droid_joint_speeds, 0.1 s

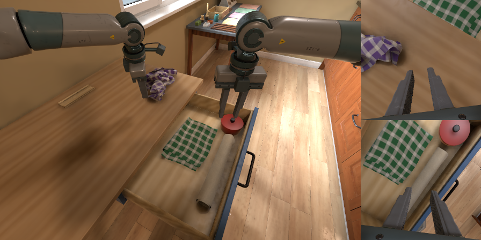R joints 102 45 -92 118 -81 91 80, 528 -211 984, 1 0 -100, -13 -99 0, 37. L joints 105 21 -106 87 -86 75 -20, 709 82 963, 20 -1 -98, -98 -9 -20, 28. Torso joints 652. Base. Head -6 46. Camera 136 -9 1378, 69 -7 -72, -10 -100 0

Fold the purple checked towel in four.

[0.02, 0.20, 0.04, 0.27, 0.05, 0.03, -0.22, 0.70, -0.05, -0.04, -0.01, -0.33, 0.00, -0.11, -0.71, 0.78, -0.001, 0.000, 0.000, 0.00, 0.00, 0.00]
